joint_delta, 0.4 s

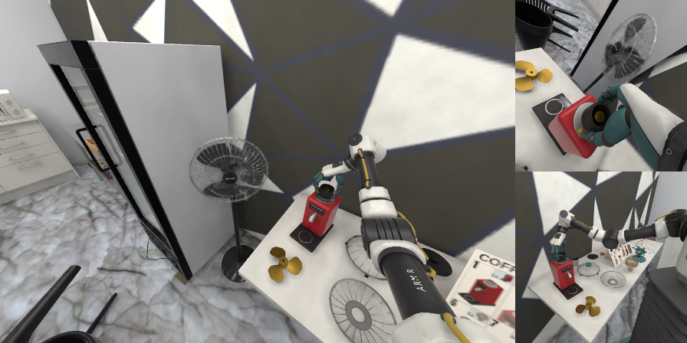R joints 55 36 59 59 -103 -62, 557 -448 248, 0 0 -100, 57 82 0, 65, tips 15 7 125, 24 87 125, 7 87 125, -10 40 66, -22 39 60. Torso joints 404. Base. Camera 84 -27 725, 80 -20 -57, -24 -97 0

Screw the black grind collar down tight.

R608469327441446301501t500500500i500500500m500501500r500500499l500500500 B500500500
